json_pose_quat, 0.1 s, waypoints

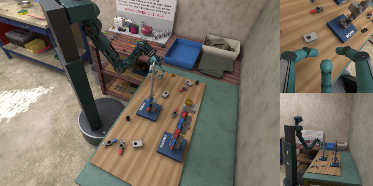R 316 -397 115, -33 -60 -73, -83 55 -8, 41, tips 0 -30 147, 30 17 152, 19 -11 99. Base. Camera -241 -1007 842, 39 56 -73, 83 -56 2
{"arm": {"position": [0.316, -0.397, 0.115], "rotation": [0.305, 0.428, -0.825, 0.205], "gripper": 0.041, "thumb": [0.000, -0.030, 0.147], "index": [0.030, 0.017, 0.152], "middle": [0.019, -0.011, 0.099]}, "base": [0.000, 0.000, 0.000]}

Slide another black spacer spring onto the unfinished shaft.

{"arm": {"position": [0.380, -0.331, 0.084], "rotation": [0.273, 0.539, -0.759, 0.241], "gripper": 0.040, "thumb": [0.000, -0.031, 0.147], "middle": [0.019, -0.010, 0.099]}, "base": [0.000, 0.000, 0.001]}
